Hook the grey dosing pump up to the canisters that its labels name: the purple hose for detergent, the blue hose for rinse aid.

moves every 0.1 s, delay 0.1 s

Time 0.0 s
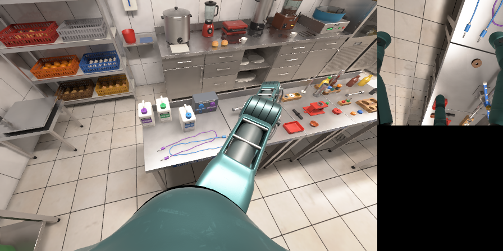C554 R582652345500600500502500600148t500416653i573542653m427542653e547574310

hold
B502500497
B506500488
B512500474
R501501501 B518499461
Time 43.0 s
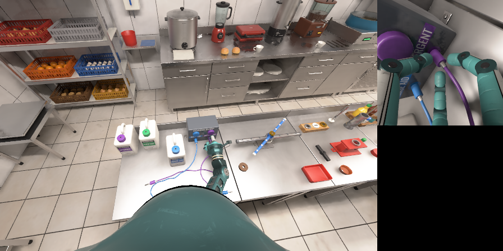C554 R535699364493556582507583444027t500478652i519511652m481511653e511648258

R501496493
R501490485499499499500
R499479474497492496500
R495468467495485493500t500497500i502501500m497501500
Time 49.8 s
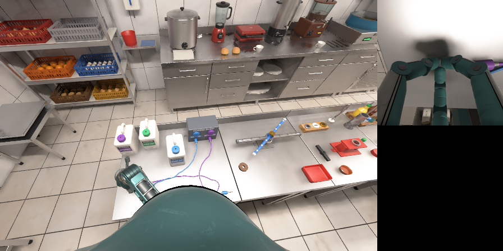C554 R426702300500600500595500467009t500487652i511506652m489507652e490649249

R526484504500498500500t500486500
R532491504500497500500
R533501505499497499500
R526513504499497499500
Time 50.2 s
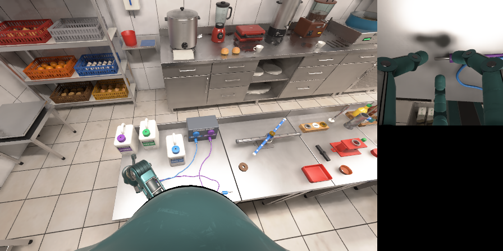C554 R438697302500600500596501471043t500470652i526515652m474515653e494650246

R516519503500498500500
R507518501
R502513500t500504500i496498500m504498500
R500507500t500509500i492495500m509495500
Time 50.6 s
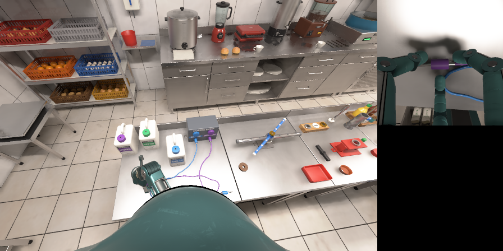C554 R444704303500600500596500473043t500470652i526515653m474515653e497650243

R500503500t500512500i489494500m511494500
R500502500t500512500i489494500m511494500
R500503500t500502499i496498498m505497498
Rt500506496i491495494m510494494
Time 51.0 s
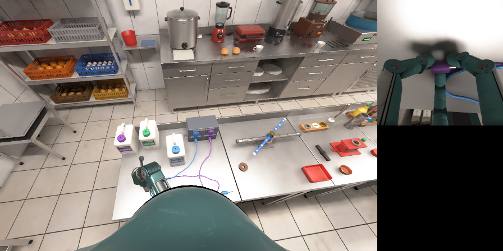C554 R443705303500600500596500473023t500481653i518510654m482510654e497650243

R500503500t500510494i485491491m516491490
R500498501t500512495i484491492m517490491
R500495501t500509496
R500496500t500507497
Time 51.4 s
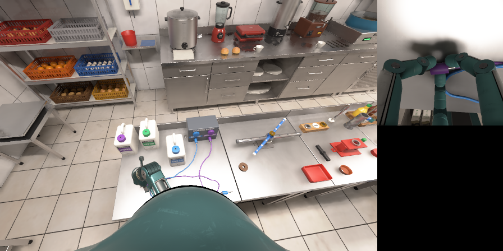C554 R444704303500600500596500473019t500485650i515509651m483510652e497650243

Ri487493493m518490490
Ri487493493m519489490
Ri486494493
R499500500i486494493m519490490
R496499499500501500500i486494492m518490490
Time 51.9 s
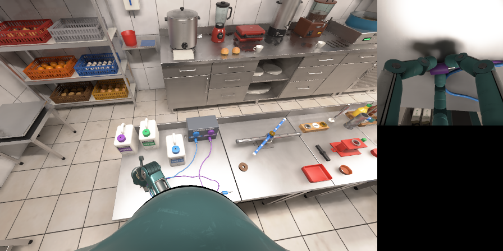C554 R444704303500600500596500473018t500485650i515509651m482510652e497650243

R491498498500502500500i486494493m518490490
R484498498500503500500i486495493m519490490
R478499497500505500500t500505498i486495493m519490490
R475500496500507500500i486495493m519490490
